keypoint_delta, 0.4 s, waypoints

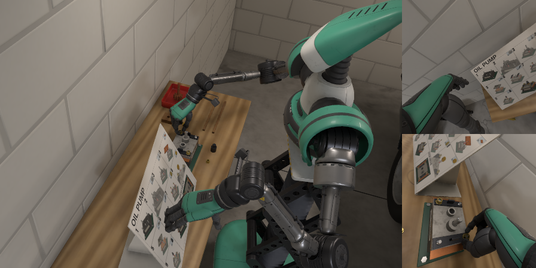R 28 1045 1170, 0 100 0, -79 0 -61, 5, tips 15 32 123, 18 60 125, 6 44 64, -10 41 58, -21 40 53. L 68 790 554, 0 100 0, 100 0 -9, 96, tips 15 12 123, 21 -106 124, 4 -106 125, -13 -107 122, -28 -104 102. Base. Camera 1132, 7 67 74, 99 -11 0

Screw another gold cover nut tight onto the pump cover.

R499502501491500503514500496t500501500i499500500m500500505r500500504l500500504 L500500500 B500500500
